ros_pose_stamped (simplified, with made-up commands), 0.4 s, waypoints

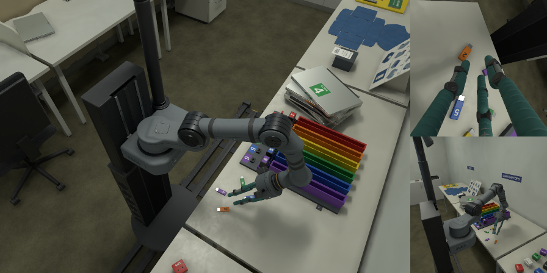R 403 48 69, -62 -36 -69, -62 -31 72, 34. Base. Camera 591 -477 1192, -33 51 -79, 84 54 0
pose: {position: {x: 0.4035, y: 0.0476, z: 0.0692}, orientation: {x: 0.788, y: -0.475, z: -0.189, w: 0.343}}
gripper: {position: 0.0343}
base: {forward: 0.0000, left: 0.0000, turn_left: 0.000}

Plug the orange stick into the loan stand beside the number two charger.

pose: {position: {x: 0.4089, y: 0.0051, z: 0.0471}, orientation: {x: 0.780, y: -0.442, z: -0.217, w: 0.385}}
base: {forward: 0.0000, left: 0.0005, turn_left: 0.000}
